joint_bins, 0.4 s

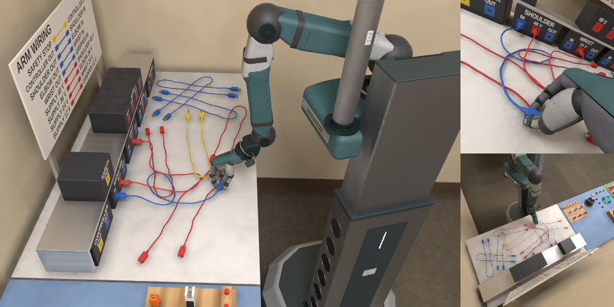R joints -75 69 120 -49 26, 146 440 816, -23 17 -96, 57 82 1, 4, tips 15 33 125, 16 60 125, 6 44 69. Torso joints 798. Base. Camera -802 658 1814, 72 -19 -66, -25 -97 1

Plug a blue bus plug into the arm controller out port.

122 121 123 148 48 0 128 128 128 128 128 128 128 128 128 128 128 128 128
